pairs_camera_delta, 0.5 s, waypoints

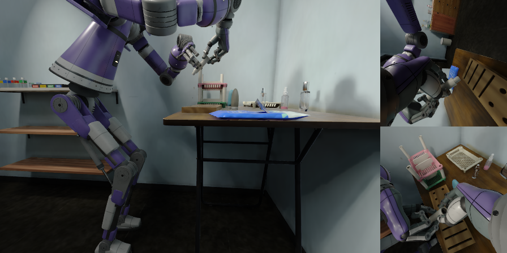R 77 -303 761, -66 66 35, 67 32 67, 14, tips 15 30 124, 24 60 125, 6 60 125, -10 41 58. L 38 -276 776, 61 78 -17, 39 -10 92, 17, tips 15 -28 125, 23 -61 125, 6 -60 125, -10 -43 55. Base. Camera 806, 0 -99 -16

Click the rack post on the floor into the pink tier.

R: position x=-1 y=+0 z=+0 grip=-14 thumb thumb_x=+1 thumb_y=+18 thumb_z=-6 index index_x=-2 index_y=-10 index_z=-3 middle middle_x=+0 middle_y=-9 middle_z=-4 ring ring_x=+0 ring_y=+1 ring_z=-2 | L: position x=+0 y=+0 z=-1 grip=+7 thumb thumb_x=+0 thumb_y=+4 thumb_z=+0 index index_x=+0 index_y=-4 index_z=+0 middle middle_x=+0 middle_y=-4 middle_z=+0 ring ring_x=+0 ring_y=+0 ring_z=+0 | base forward=+0 left=+0 turn_left=+0.0
